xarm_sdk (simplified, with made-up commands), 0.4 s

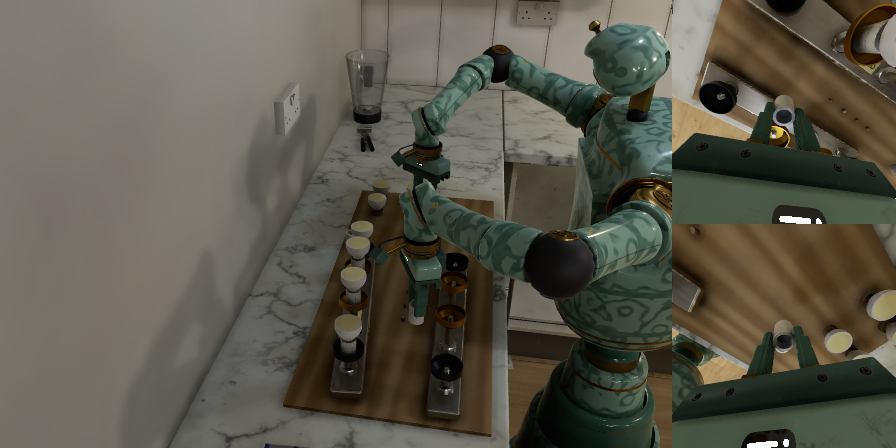R 466 -163 1031, 1 0 -100, 81 -58 0, 28. L 439 289 1053, 1 0 -100, 37 -93 1, 28. Base. Camera 373 1304 1821, 18 -84 -51, -98 -20 -1
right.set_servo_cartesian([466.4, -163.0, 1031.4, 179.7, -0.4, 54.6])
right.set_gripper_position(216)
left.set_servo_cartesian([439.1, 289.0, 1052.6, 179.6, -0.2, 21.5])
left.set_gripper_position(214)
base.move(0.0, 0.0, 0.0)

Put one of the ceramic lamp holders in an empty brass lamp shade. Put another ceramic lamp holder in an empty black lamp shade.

right.set_servo_cartesian([431.6, -84.7, 1066.1, 179.6, 0.0, 64.6])
right.set_gripper_position(139)
left.set_servo_cartesian([388.2, 271.5, 1119.3, 179.8, 0.7, 31.6])
left.set_gripper_position(1)
